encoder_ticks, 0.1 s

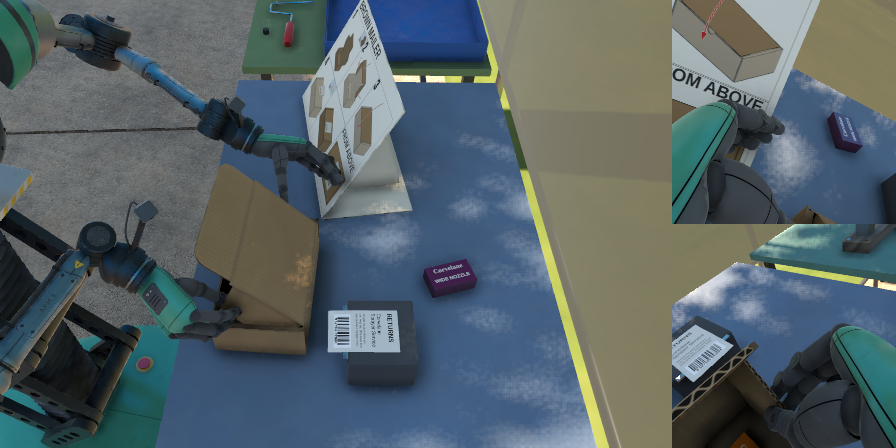R joints 50 33 -79 117 -8 -93 151, 490 -36 122, 64 42 -65, 54 -84 -1, 0, tips 16 37 124, 21 54 125, 4 51 125, -12 50 121, -28 49 109. L joints 8 57 -24 112 6 -32 124, 553 250 121, 58 -64 -50, -73 -68 2, 96, tips 15 12 123, 21 -104 125, 4 -105 126, -13 -105 121, -28 -104 103. Torso joints 310. Base. Camera 746 -467 876, -13 64 -76, 98 20 0
2611,2420,1149,3385,1962,988,3765,0,16,37,124,21,54,125,4,51,125,-12,50,121,-28,49,109,2136,2696,1771,3319,2118,1687,3461,96,15,12,123,21,-104,125,4,-105,126,-13,-105,121,-28,-104,103,310,0,0,2048

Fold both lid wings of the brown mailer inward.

2612,2421,1150,3385,1964,991,3763,0,14,46,122,20,46,122,4,50,125,-12,50,121,-28,50,109,2396,2692,1599,3211,2500,1651,3128,96,15,11,124,21,-104,125,4,-105,126,-13,-104,121,-28,-103,102,309,0,0,2048
